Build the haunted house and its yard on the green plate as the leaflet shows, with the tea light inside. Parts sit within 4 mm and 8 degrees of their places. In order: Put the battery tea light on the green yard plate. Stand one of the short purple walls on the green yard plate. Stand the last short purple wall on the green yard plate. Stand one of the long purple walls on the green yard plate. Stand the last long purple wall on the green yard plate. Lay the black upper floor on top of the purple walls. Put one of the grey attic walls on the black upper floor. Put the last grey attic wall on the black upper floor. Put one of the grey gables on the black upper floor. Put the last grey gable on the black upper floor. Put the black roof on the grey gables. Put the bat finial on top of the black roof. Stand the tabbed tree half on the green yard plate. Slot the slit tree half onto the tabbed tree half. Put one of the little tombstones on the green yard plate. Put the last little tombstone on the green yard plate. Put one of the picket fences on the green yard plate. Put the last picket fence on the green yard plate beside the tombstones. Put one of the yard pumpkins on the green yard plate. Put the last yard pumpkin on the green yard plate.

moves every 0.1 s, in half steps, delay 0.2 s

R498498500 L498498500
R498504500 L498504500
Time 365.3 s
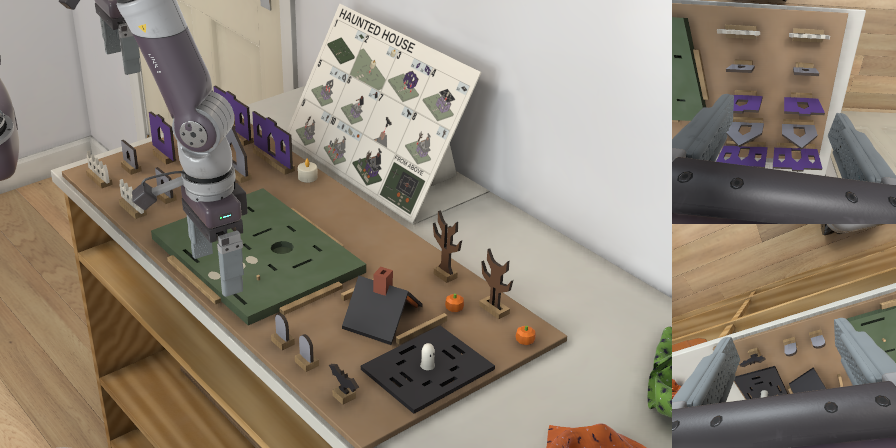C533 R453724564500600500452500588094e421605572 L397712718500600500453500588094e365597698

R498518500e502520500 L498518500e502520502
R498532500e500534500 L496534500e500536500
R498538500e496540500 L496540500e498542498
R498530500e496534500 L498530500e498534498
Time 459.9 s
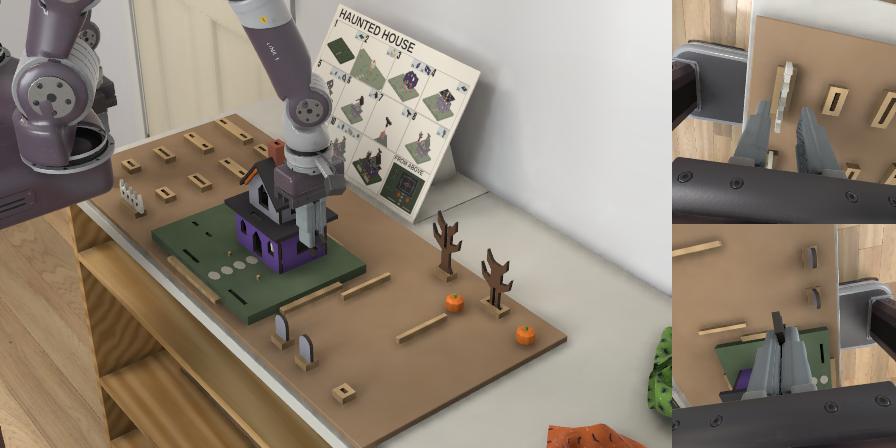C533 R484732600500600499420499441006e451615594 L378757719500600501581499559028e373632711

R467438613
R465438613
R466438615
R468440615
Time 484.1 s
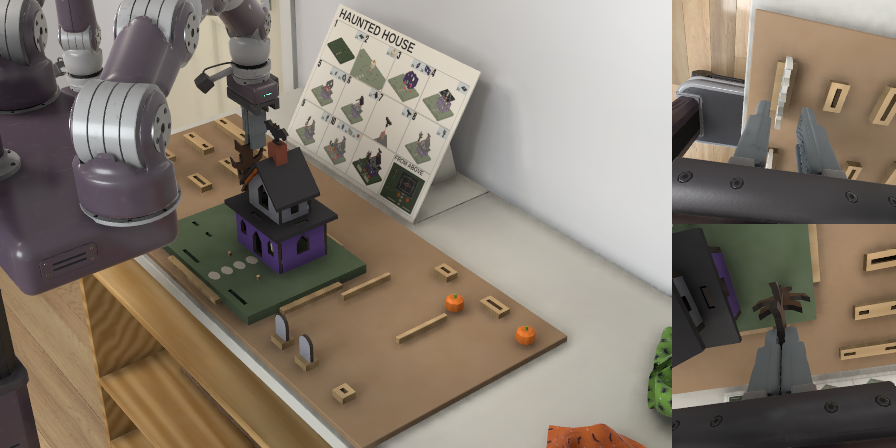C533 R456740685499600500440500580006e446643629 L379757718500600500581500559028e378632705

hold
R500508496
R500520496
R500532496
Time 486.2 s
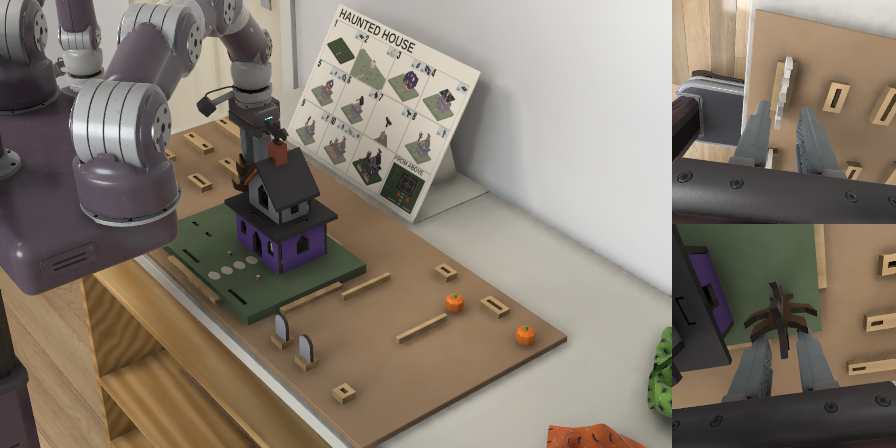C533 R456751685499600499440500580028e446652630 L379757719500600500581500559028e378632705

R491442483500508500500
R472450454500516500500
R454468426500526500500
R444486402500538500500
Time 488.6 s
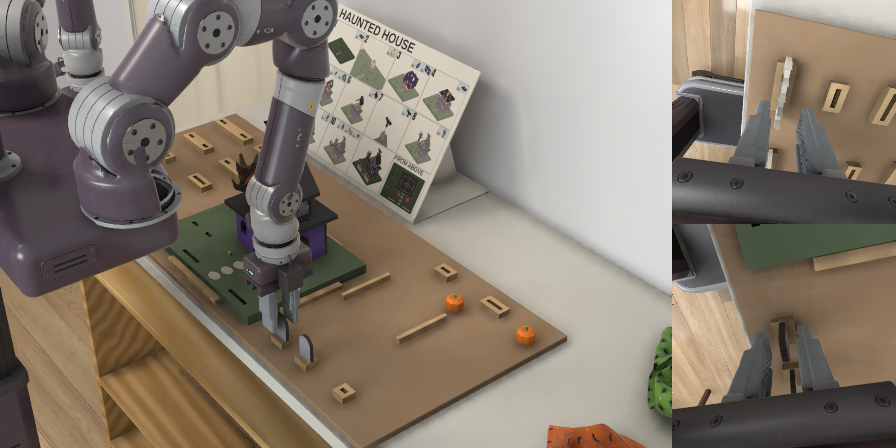C533 R471768591500600500580500559028e482642598 L379757719500600500581500559028e378632705

hold
R503500494
R505500492500502498500
R503500492
hold
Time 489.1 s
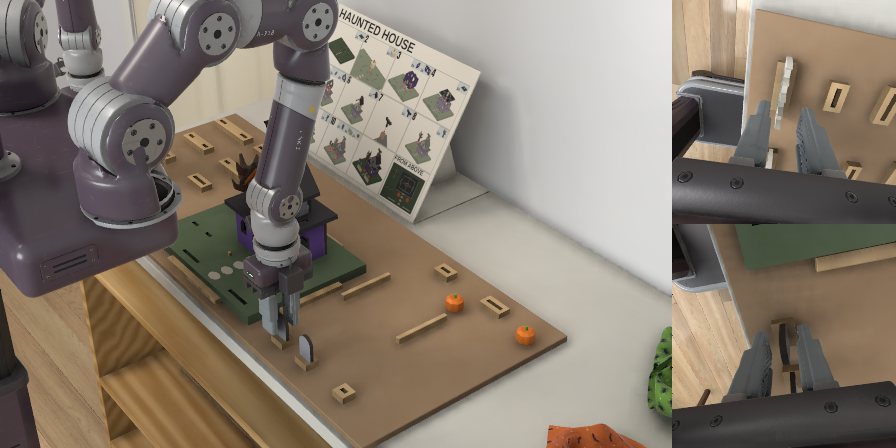C533 R472769590499600500580500560028e483643598 L379757718500600500581500559028e378632705

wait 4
R500500498
hold
hold
hold
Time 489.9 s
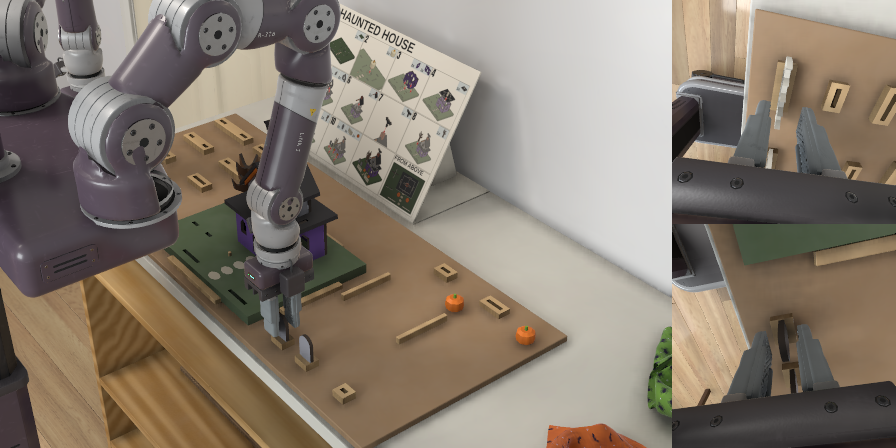C533 R472769590500600500581500559028e483643597 L379757718500600500581500559028e378632705

R500500498500500500472
hold
hold
hold
R500490498
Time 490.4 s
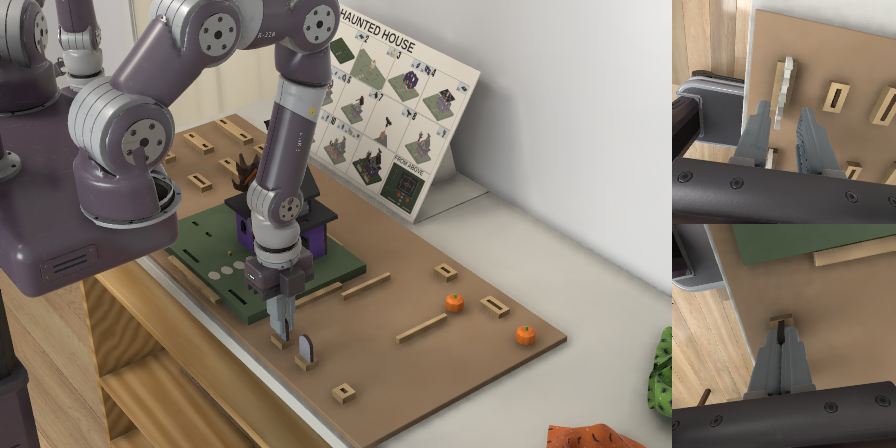C533 R472769590500600500581500559005e483643597 L379757719500600500581500559028e378632705

R498474496
R493460507
R480454522
R462458549
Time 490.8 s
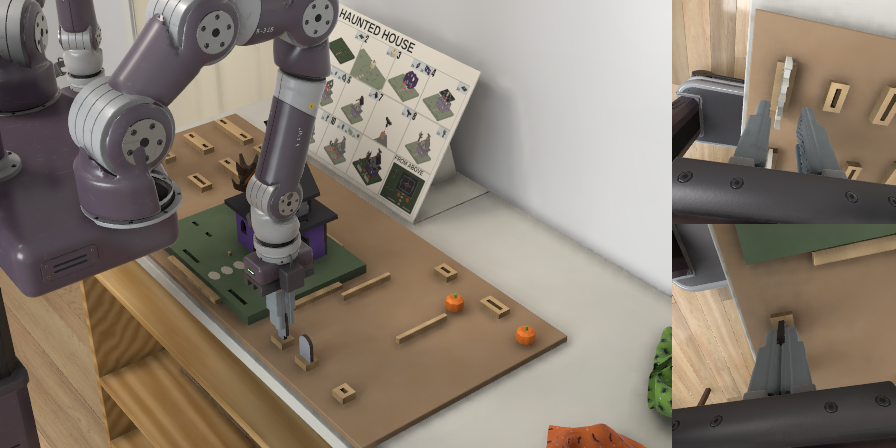C533 R472766590500600500581500559005e482641597 L379757719500600500581500559028e378632705

R444466577
R432478596
R427488605
R427492607
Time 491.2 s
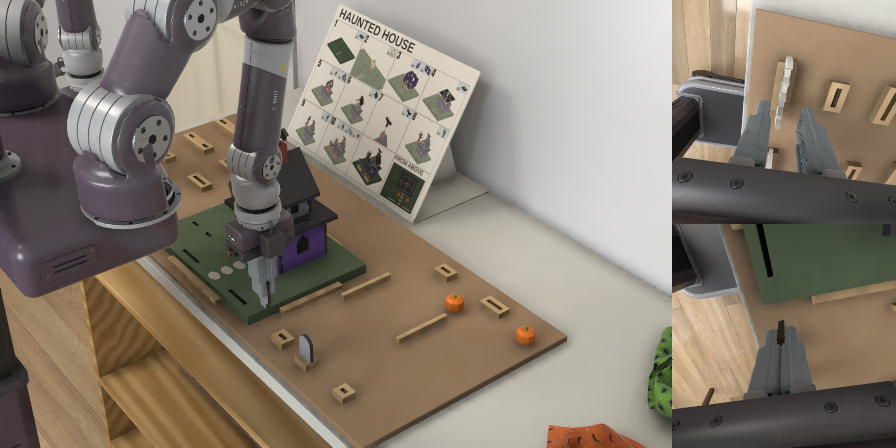C533 R463758602501600499581500559005e470632606 L379757718500600500581500559028e378632705

R429494606502498502500
R431494606
R433494610
R437494612
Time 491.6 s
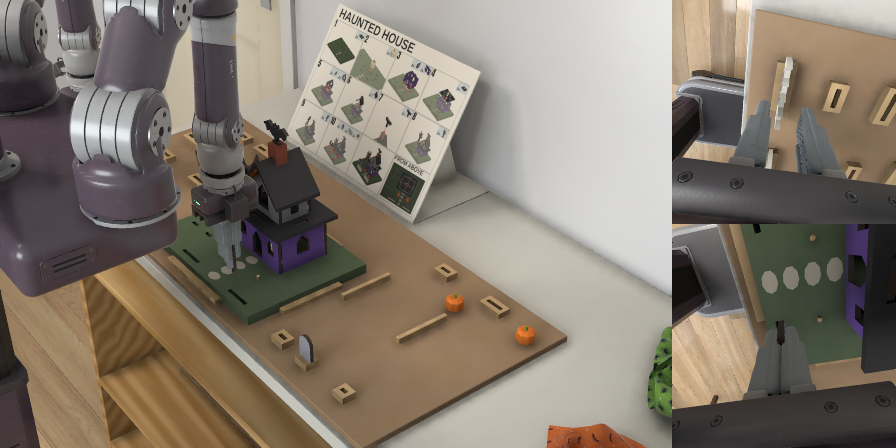C533 R448756624501600500580500560005e449629618 L379757719500600500581500559028e378632705

R441494615
R446494617
R456494622
R467504613
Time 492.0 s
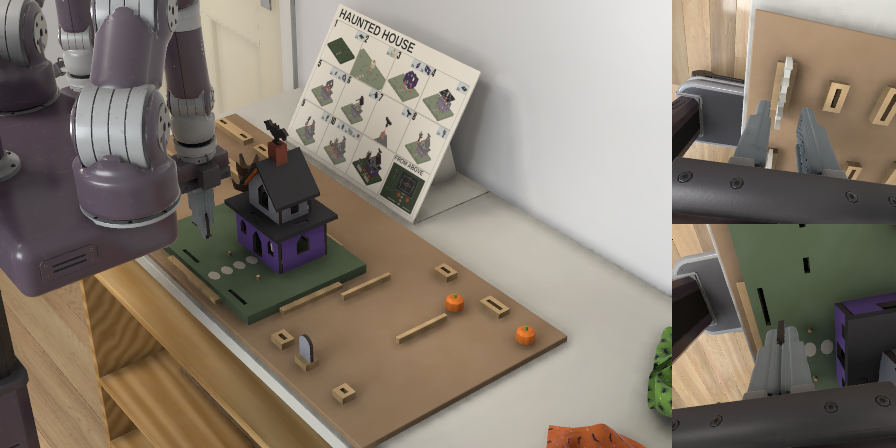C533 R435755648501600499580500560005e435631624 L379757719500600500581500559028e378632705

R477522590502500502500
R487536557
R494540527
R499530508
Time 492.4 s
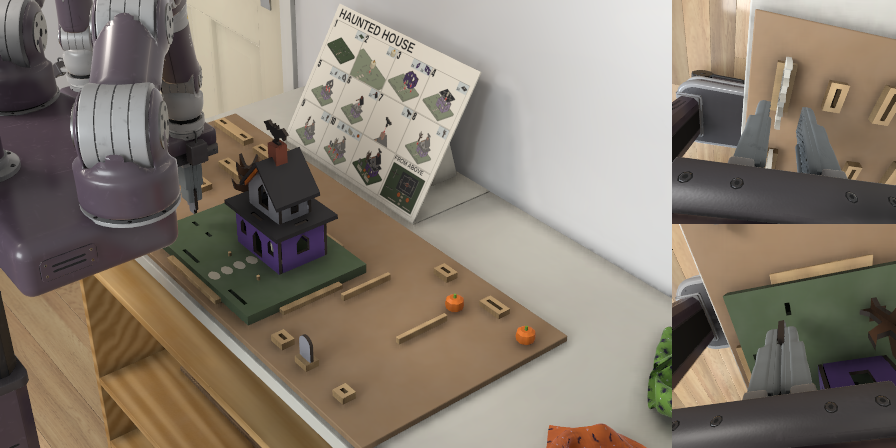C533 R428758669500600499580501560005e430641629 L379757719500600500581500559028e378632705

R500514500
hold
R500500496
hold
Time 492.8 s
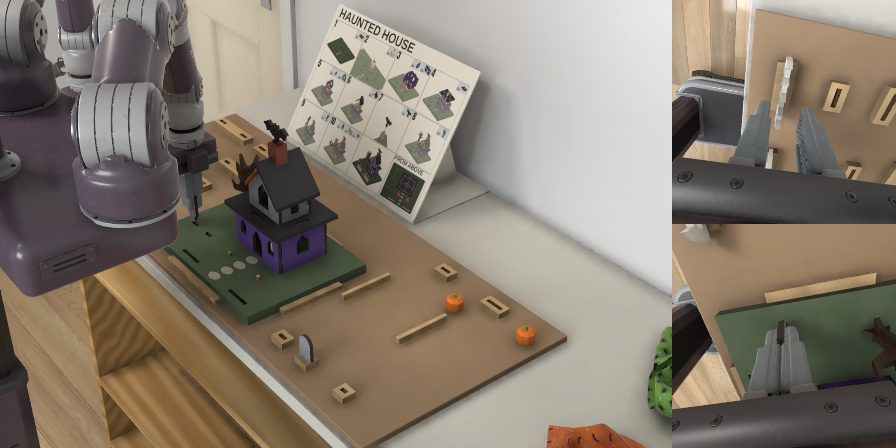C533 R428763671499600500580500560005e429648631 L379757718500600500581500559028e378632705

R501500494
R503502492
R503504490
R501504492
R500504496
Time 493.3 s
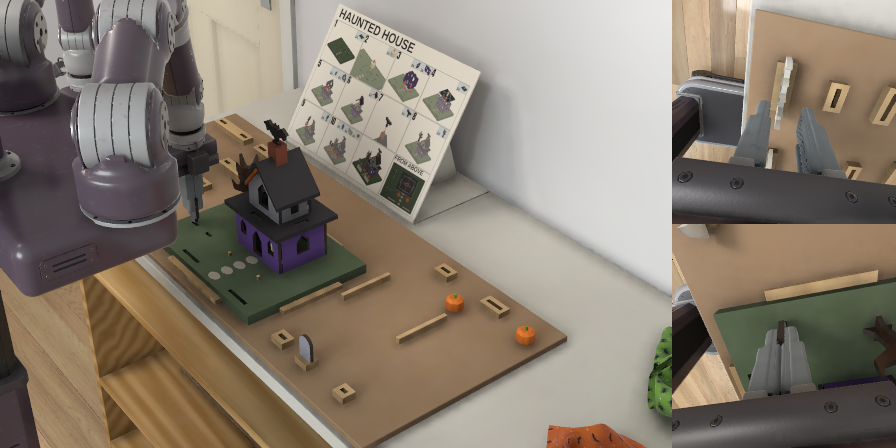C533 R428763670499600500580500560005e429648631 L379757719500600500581500559028e378632705

R500506498
R500512498
R500518498
R500522498
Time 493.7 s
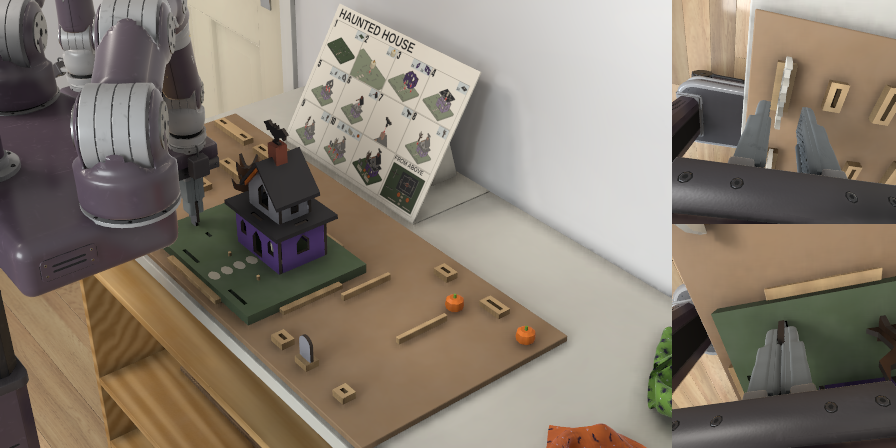C533 R428765670499600500580500560005e429649631 L379757718500600500581500559028e378632705

hold
hold
R502516498
R500502496
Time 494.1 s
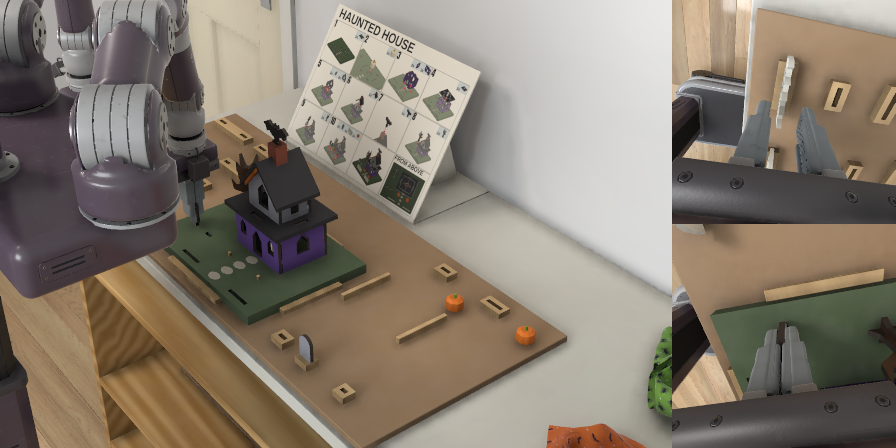C533 R428766670500600501580500560006e430650631 L379757718500600501581499559028e378632705

hold
hold
R498496494
R498496494
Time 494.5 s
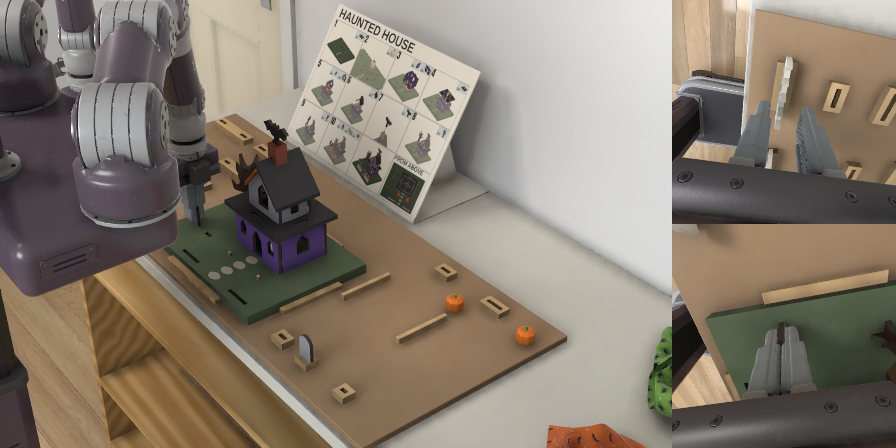C533 R429768670499600501580500560005e430652631 L379757718500600500581500559028e378632705

hold
hold
R499496494498500500523
hold
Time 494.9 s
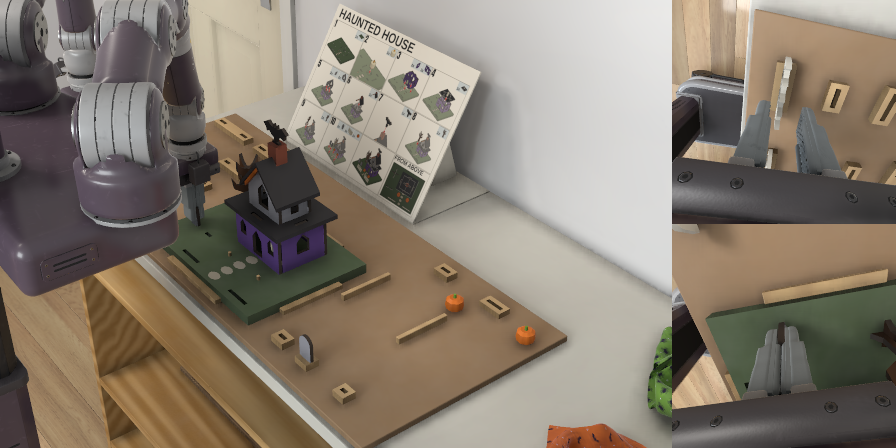C533 R429768670500600501580500560005e429651631 L379757719500600500581500559028e378632705

R500496496500500500500
hold
hold
R500486498
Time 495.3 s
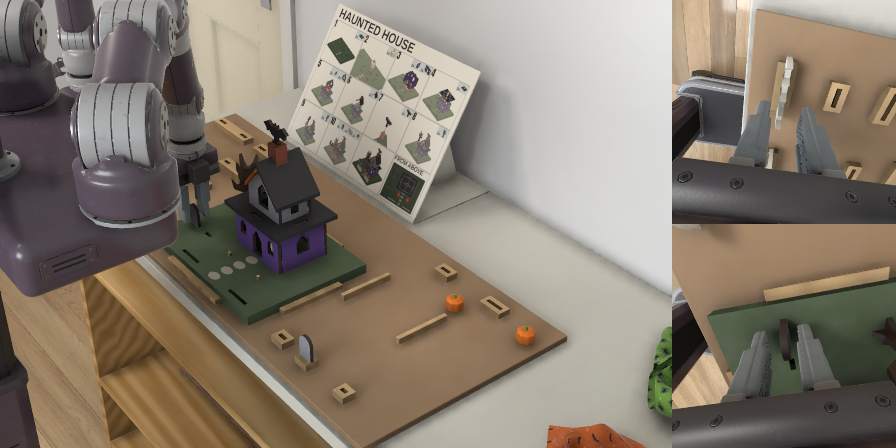C533 R428767669500600500580500560028e429651631 L379757718500600500581500559028e378632705

R500470498
R501450492
R504438480
R512442451
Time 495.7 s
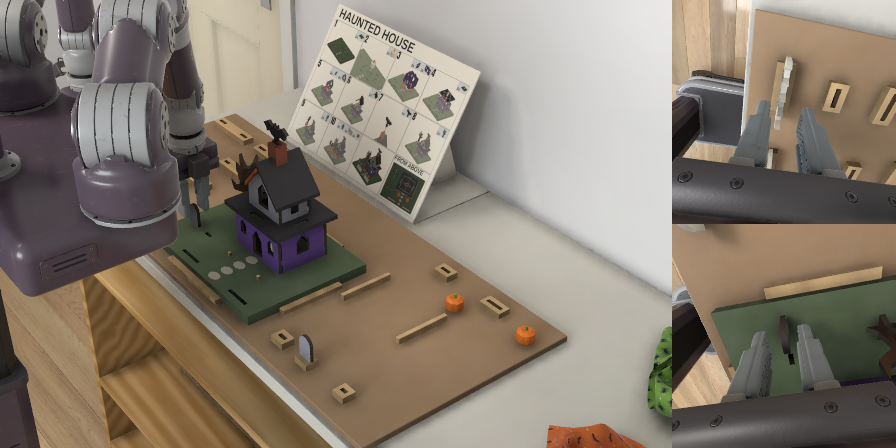C533 R429763669500600500580500560028e429649631 L379757719500600500581500559028e378632705

R523456416
R537474391
R550486381
R560496381
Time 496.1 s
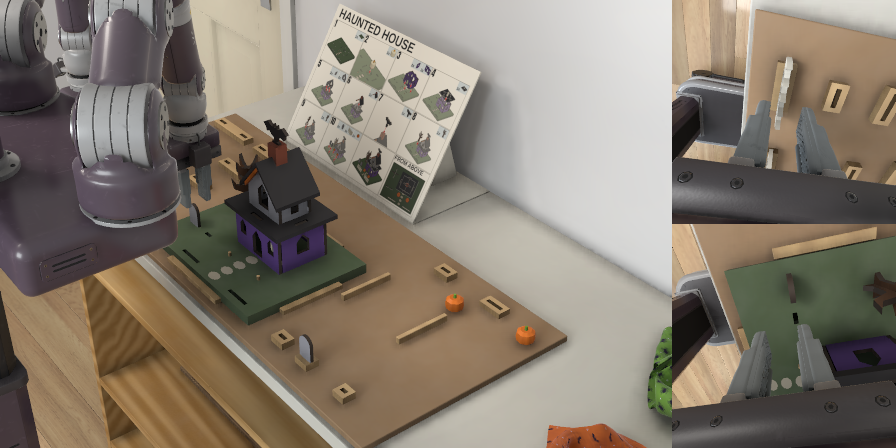C533 R432753658500600501580500560028e431635626 L379757719500600500581500559028e378632705

R567500384
R569502388
R569504388e576492476 Le500504500
R569502388e582496469
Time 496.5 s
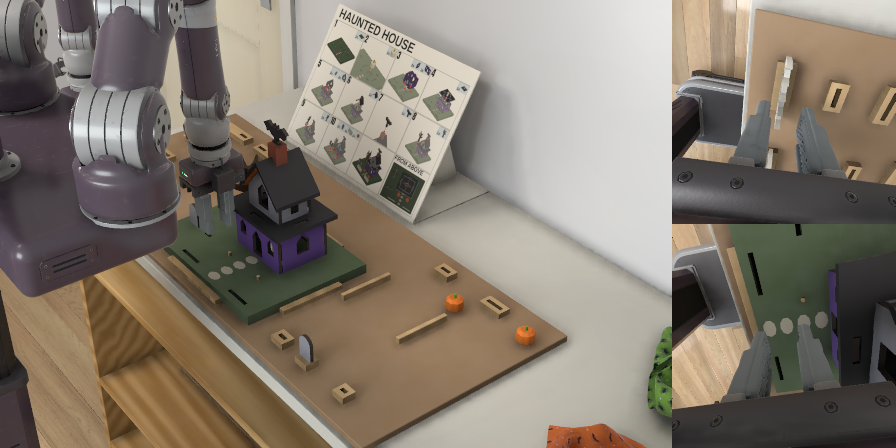C533 R445752634500600501580500560028e441627620 L379757719500600500581500559028e378632705

R569500388e589498456
R571498388e591500442
R569500384e595502432
R567502384e594506420
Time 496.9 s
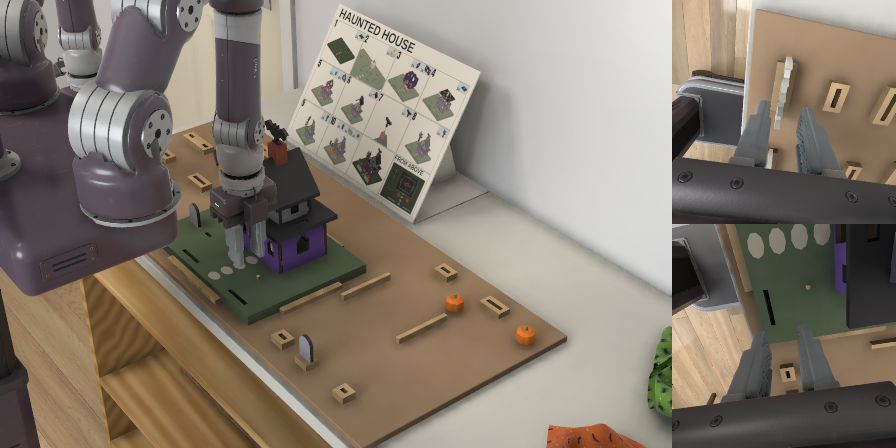C533 R460753612499600501580500560028e458626612 L379757719500600500581500559028e378632705

R567504386e592508406
R563514392e588518400
R560526399e582530403
R544546426
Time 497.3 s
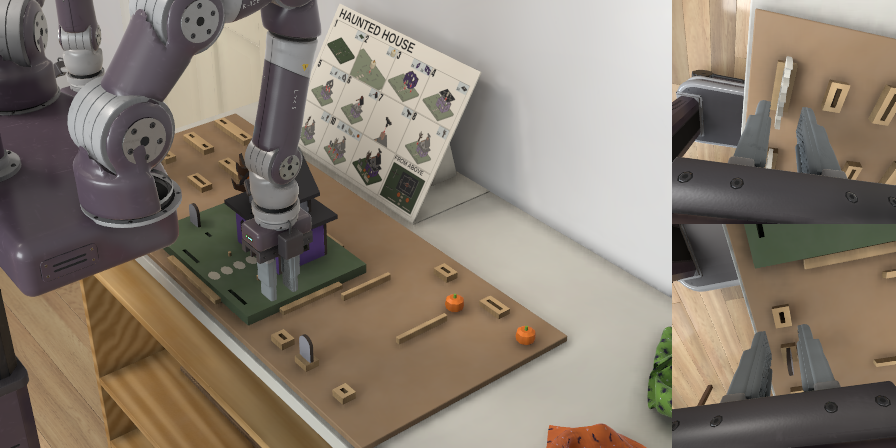C533 R474753589499600501580500560028e478626595 L379757718500600500581500559028e378632705

R527560458
R510560481
R503548494
R500528498
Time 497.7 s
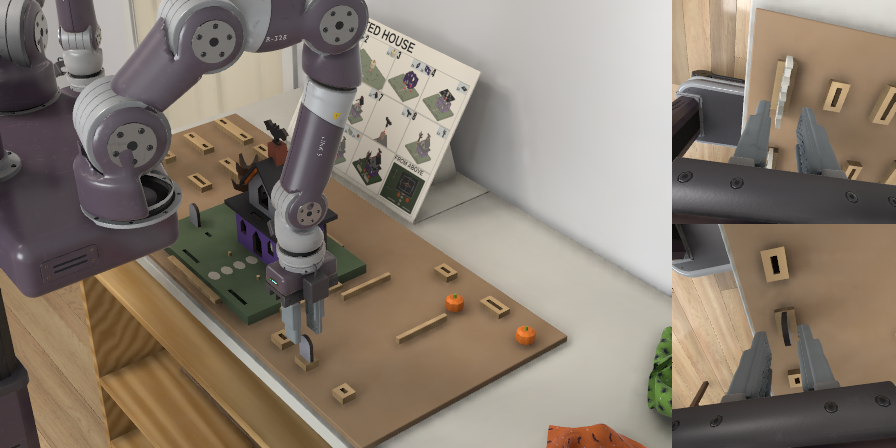C533 R481763576499600501580500560028e492636580 L379757718500600500581500559028e378632705

hold
hold
hold
hold
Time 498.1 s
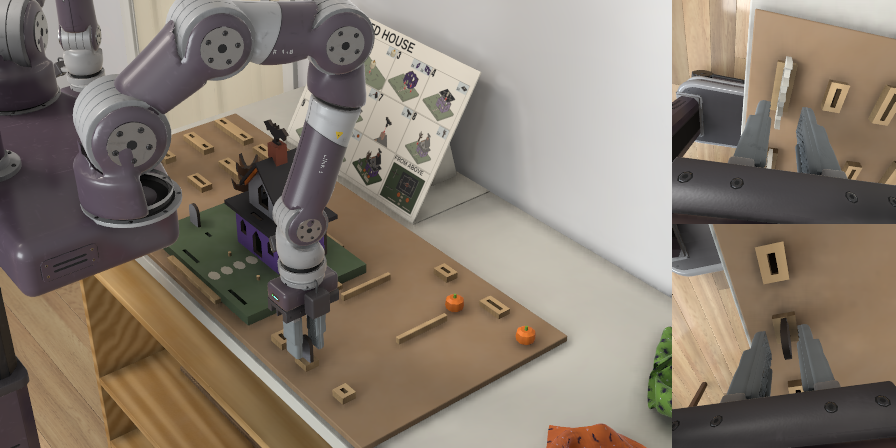C533 R482769576500600500580500560028e494643580 L379757718500600500581500559028e378632705

hold
R500502502
R500502502
hold
hold
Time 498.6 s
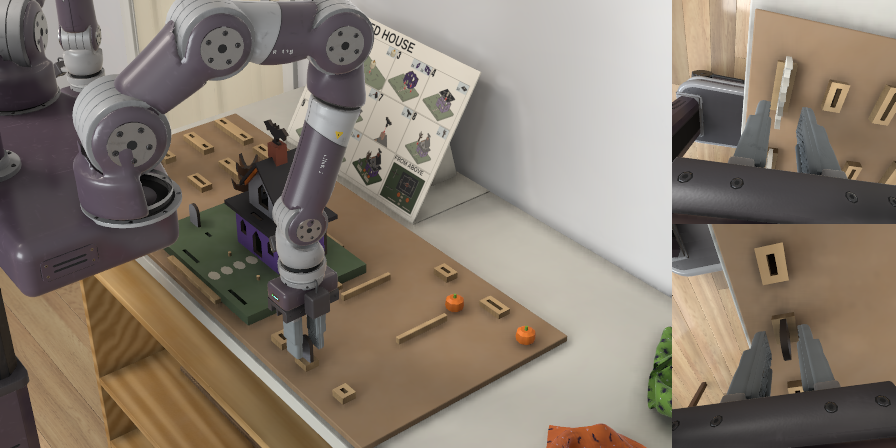C533 R482769577500600500580500560028e494643580 L379757718500600500581500559028e378632705

R500500498500500500472
hold
hold
R500498498
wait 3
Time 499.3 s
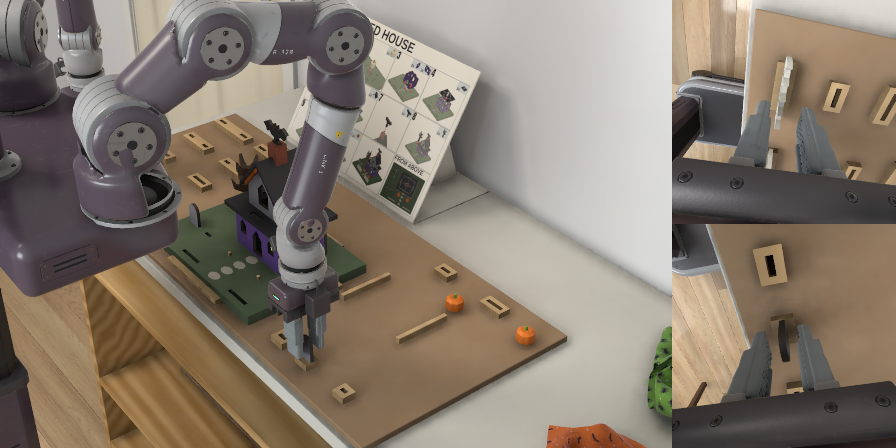C533 R482769577500600500580500560014e494643581 L379757718500600500581500559028e378632705

hold
R500496498
R500482498
R496464502
R484450519
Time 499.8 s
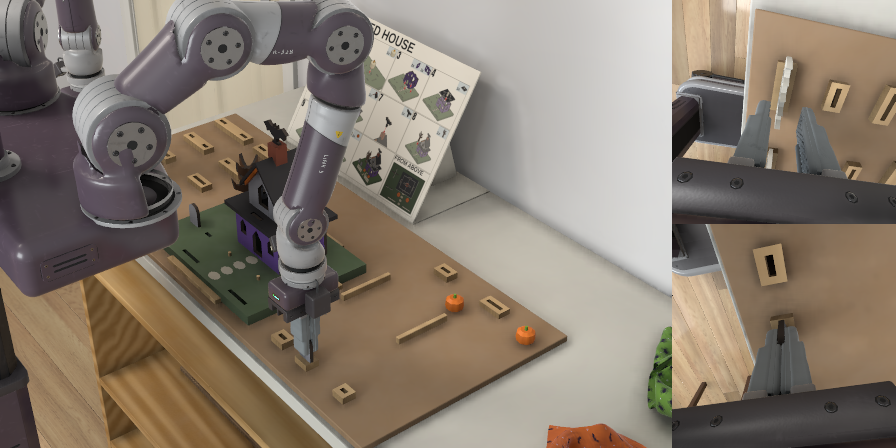C533 R482769577500600500580500560005e494643581 L379757718500600500581500559028e378632705

R470446545
R450454576
R434466600
R427476611
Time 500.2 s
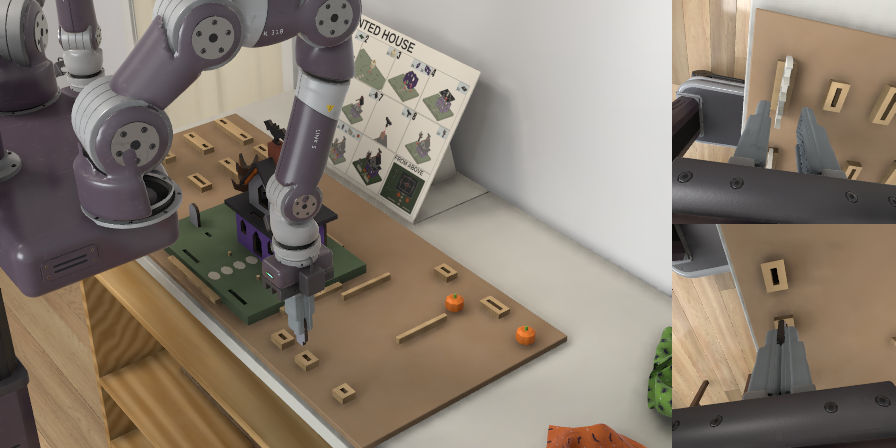C533 R479760581500600500580500560005e488633586 L379757718500600501581500559028e378632705

R423480613
R423480611
R423480609
R421478609
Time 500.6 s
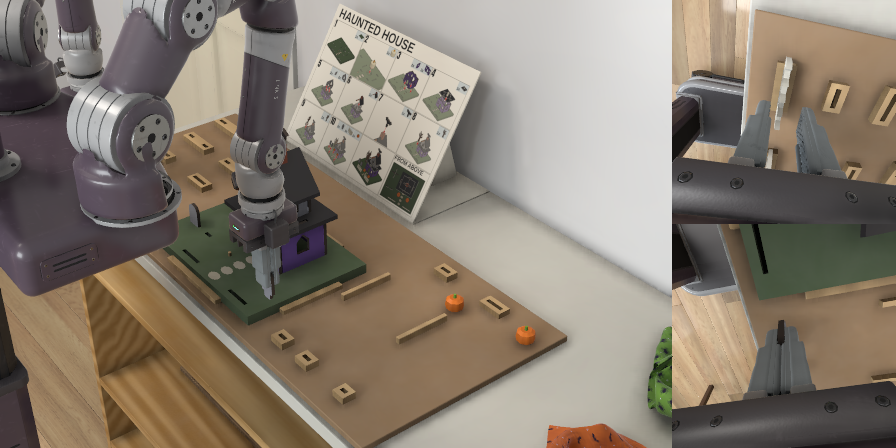C533 R465754603501600499580500560005e467627607 L379758719500600500581500559028e378632705

R421478609
R427482612
R434486622
R447498629
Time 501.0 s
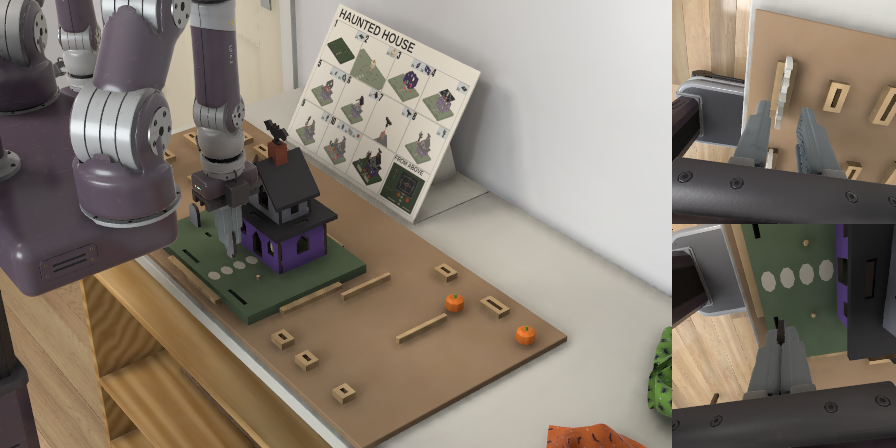C533 R448750625500600500580500560005e447623617 L379757718500600500581500559028e378632705

R460514626
R474542602
R484562574
R493564539
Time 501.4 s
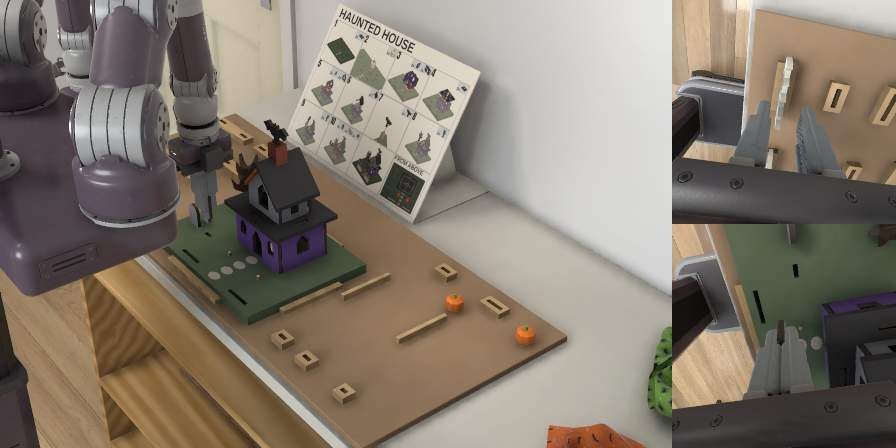C533 R437750651500600499580500560005e435628624 L379757718500600501581499559028e378632705

R497550516
R498528502
hold
hold
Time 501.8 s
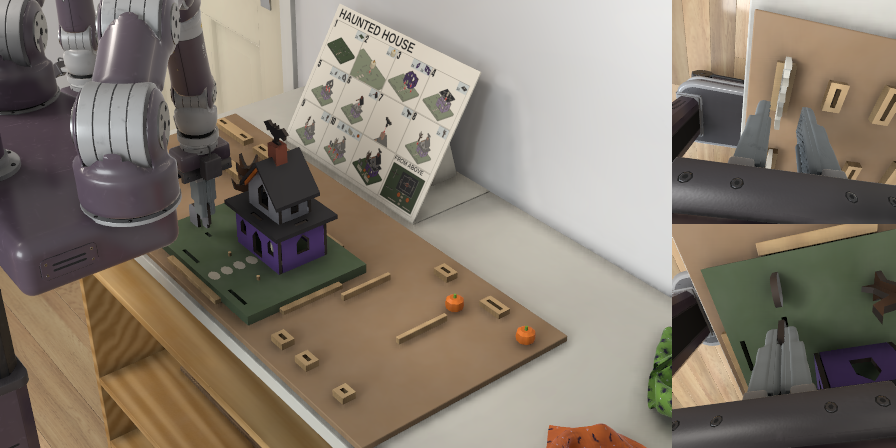C533 R435762661500600499580501560005e434642629 L379757719500600500581500559028e378632705

hold
R503502494
R505504492
R503506492498502500500
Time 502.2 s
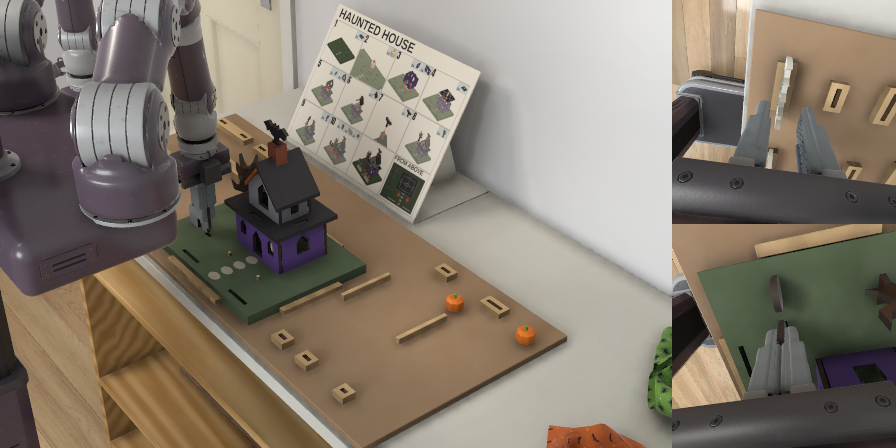C533 R435763662500600500580500560005e434643629 L379757718500600500581500559028e378632705

R502506496
R500506498500500500500
R500510498
R500516498
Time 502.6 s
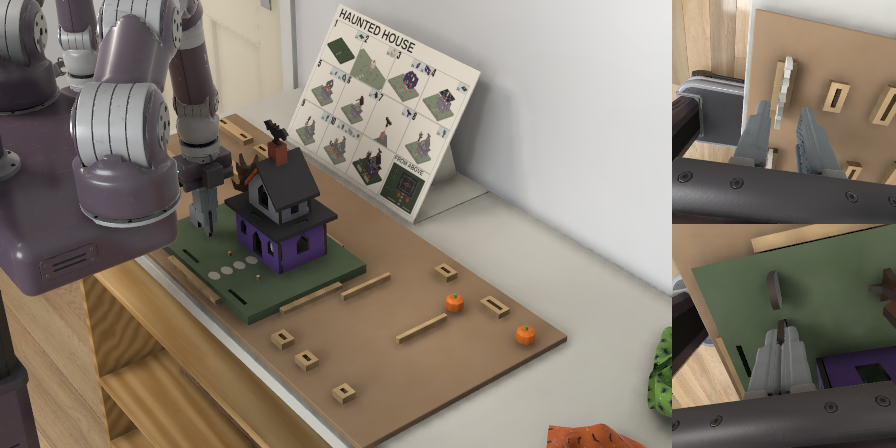C533 R436764661500600499581501559005e434645630 L379757718500600500581500559028e378632705

R500520496
R500512496
hold
hold
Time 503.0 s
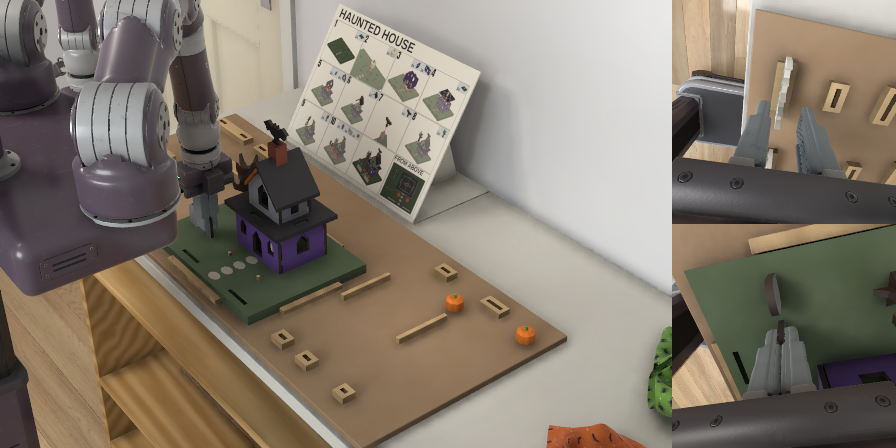C533 R436767661500600499580501559005e434647630 L379757718500600500581500559028e378632705

hold
R500504496500500500540 L496506500
R500502496500500500540 L490516503
R500484498500500500530 L492534503
R500462498 L496548498
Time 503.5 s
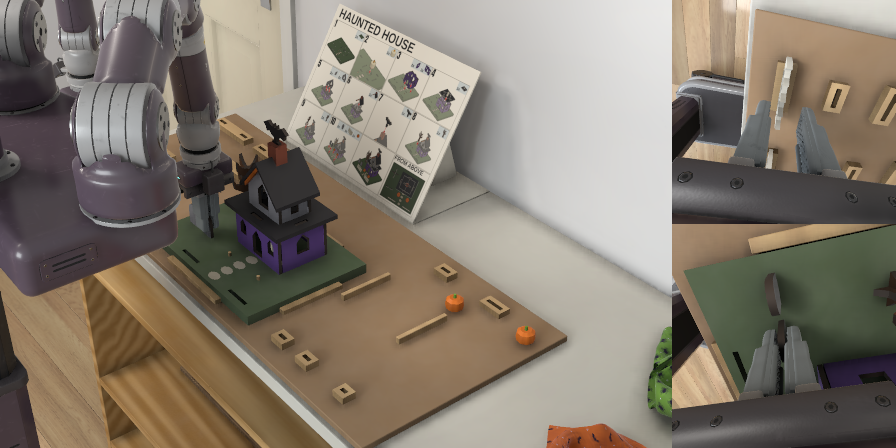C533 R436768661500600499580501559025e434648630 L379758719500600500581500559028e378633705

R501430494 L498544496
R502406482500498500500 L500530496
R508406455500494500500 L500514496
R514424423500490500500
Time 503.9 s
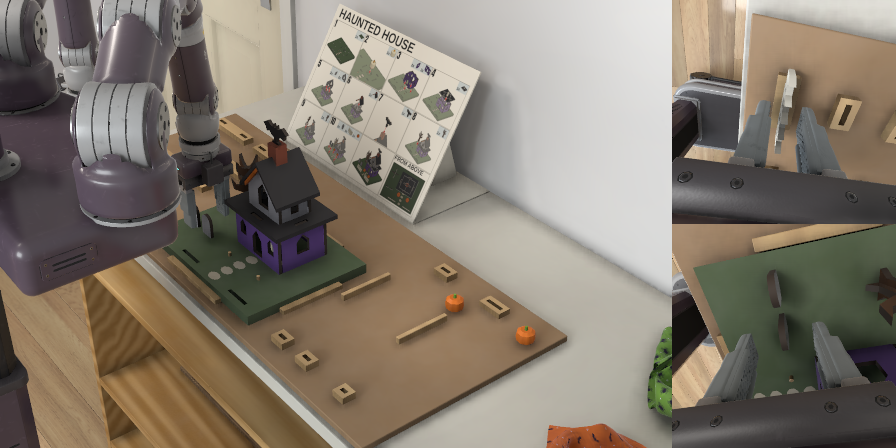C533 R436761661500600499580501559055e434641629 L378767719500600500581500559028e377641708

R519454396498486500500
R526478379498482500500 L500496498
R546496380498480500500
R567504390500478500500
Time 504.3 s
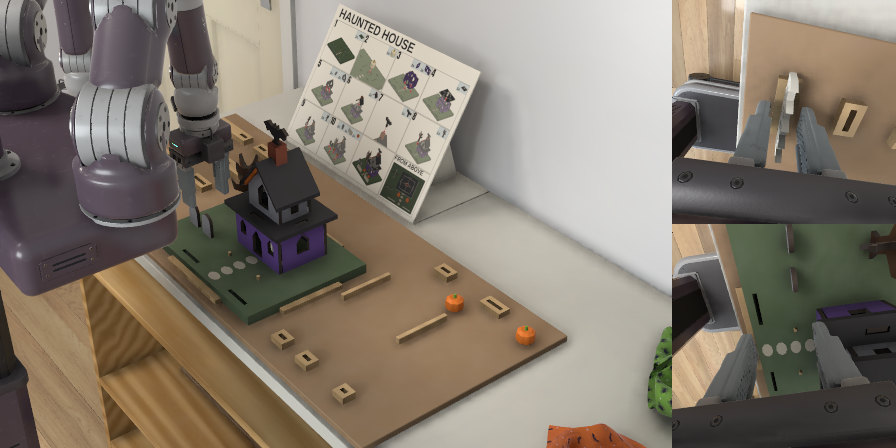C533 R438745647500600500576500564055e436623620 L378769719500600500581500559028e377643708

R588510406500476500500
R604510423502474498500
R615512440502474498500
R621512454502474498500
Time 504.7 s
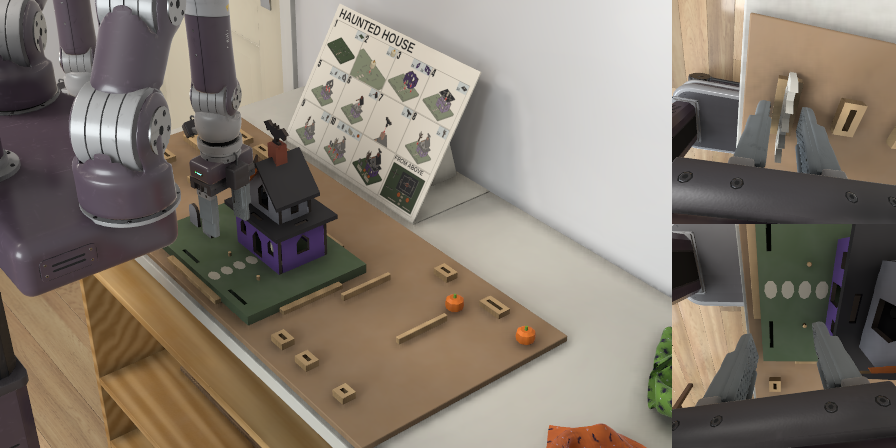C533 R451746625500600501566499576055e449619614 L378769719500600500581500559028e377643708

R627510463501474494500
R630510467501474494500
R634512467501476492500
R634514467501478492500
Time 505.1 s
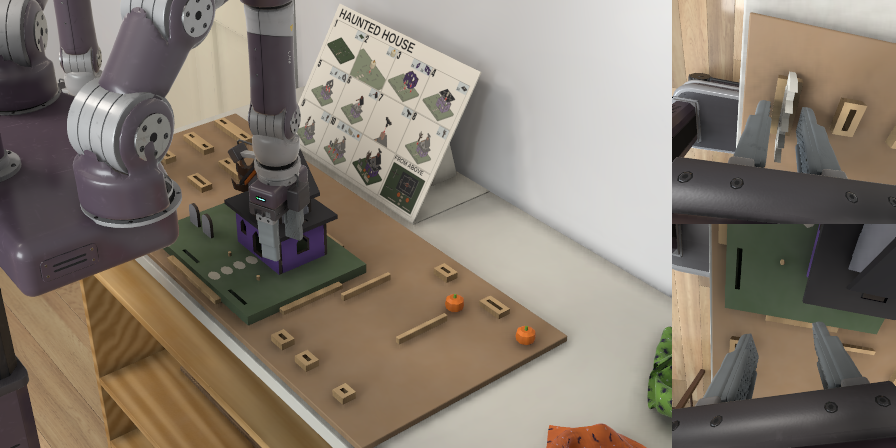C533 R475749615501600503550497586055e469622605 L378769719500600500581500559028e377643708

R634514465499478492500
R633514463499480494500
R634516465500484496500
R632516465500486496500
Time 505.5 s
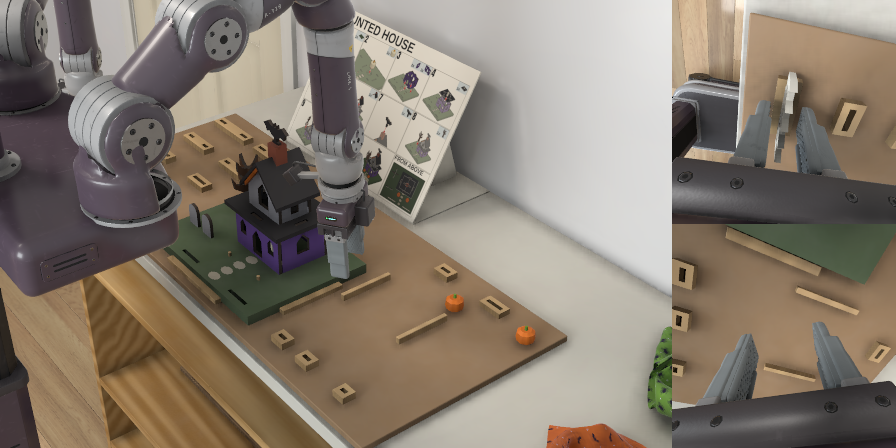C533 R501753608506600504535494593055e486627596 L378769719500600500581500559028e377643708

R629520461
R627522457498498496500
R627522457
R623522460498500496500
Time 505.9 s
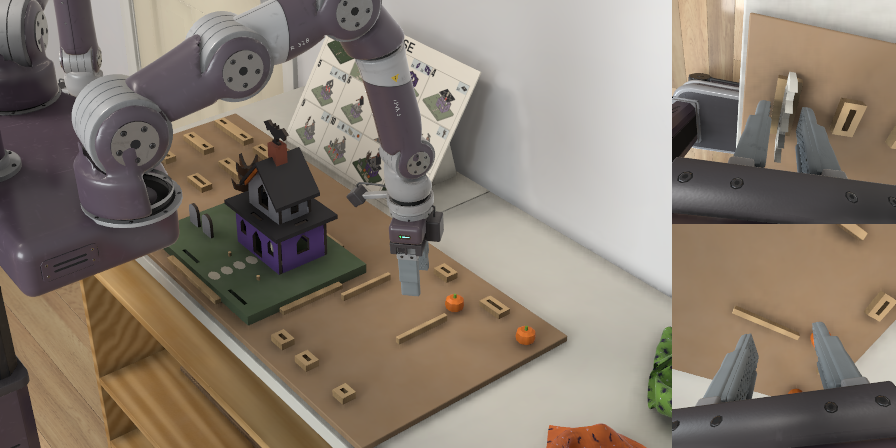C533 R527756601507600504526494596055e497636586 L378769719500600500581500559028e377643708

R619522460
R609520465
R582514473
R553508482
